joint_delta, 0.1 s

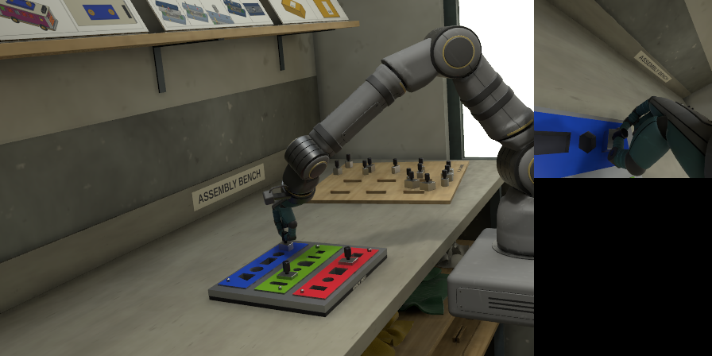R joints -34 26 1 101 -51 53 106, 500 173 42, 4 -3 -100, 78 -63 5, 4, tips 14 26 90, 15 47 92, 6 38 53. Torso joints 443. Base. Camera -129 1218 433, 52 -83 -21, -85 -51 -10

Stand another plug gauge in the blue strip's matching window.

R498506498504495493510496t501505498i501494497m500500501 B500500500
